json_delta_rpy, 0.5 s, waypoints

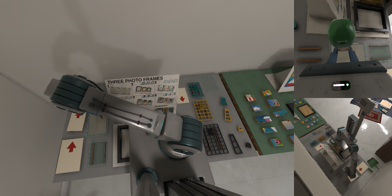R 303 428 81, -19 -57 -80, -97 -3 25, 35. Base. Head -6 62. Camera -12 143 796, 47 -5 -88, -10 -99 0

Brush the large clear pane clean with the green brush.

{"arm": {"position": {"x": -26.4, "y": 0.1, "z": -1.2}, "rotation": {"roll": 0.9, "pitch": 0.5, "yaw": 0.4}, "grip": 0.22}, "base": {"forward": 0.5, "left": 0.0, "turn_left": 0.0}, "head": {"pan": -0.4, "tilt": -0.3}}
